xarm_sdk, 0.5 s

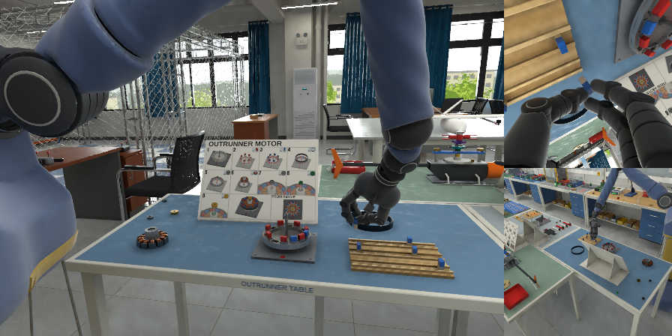R 404 -834 83, 61 18 -77, 35 81 46, 0, tips 0 -11 176, 15 13 179, -15 5 176. Base. Camera -493 -601 441, 97 6 -23, 5 -100 -4
arm.set_servo_cartesian([403.8, -833.7, 83.5, 149.0, 25.5, 142.3])
arm.set_gripper_position(0)
arm.move_thumb(0.0, -10.5, 175.8)
arm.move_index(15.2, 12.5, 178.6)
arm.move_middle(-15.2, 4.7, 175.5)
base.move(0.0, 0.0, 0.0)

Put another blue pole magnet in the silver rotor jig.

arm.set_servo_cartesian([445.8, -720.9, 83.6, 148.1, 25.8, 163.8])
arm.move_thumb(0.0, -2.6, 172.3)
arm.move_index(15.2, 3.1, 174.9)
arm.move_middle(-15.2, 4.0, 174.8)
base.move(-0.1, 0.0, 0.0)
